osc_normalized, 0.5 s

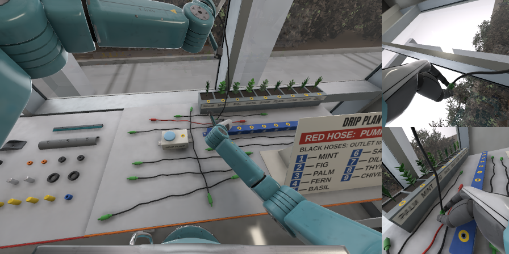R 628 -132 32, 77 31 -56, 28 -95 -14, 0, tips 18 37 124, 16 60 126, 7 45 63. L 711 -64 470, 94 6 -34, -32 54 -78, 2, tips 14 -34 124, 16 -59 125, 7 -44 65. Base. Head 0 50. Camera 147 0 553, 64 0 -77, 0 -100 0

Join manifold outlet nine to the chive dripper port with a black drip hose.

[0.000, 0.000, 0.000, 0.000, 0.000, 0.000, 1.00, -0.007, -0.001, 0.000, 0.000, 0.000, 0.000, 0.000, 0.000, 0.000, 0.000, 0.000, 0.000, 0.000, 0.000, 0.000, 1.00, 0.000, 0.000, 0.000, 0.000, 0.000, 0.000, 0.000, 0.000, 0.000, 0.000, 0.000, 0.000, 0.000, 0.000]
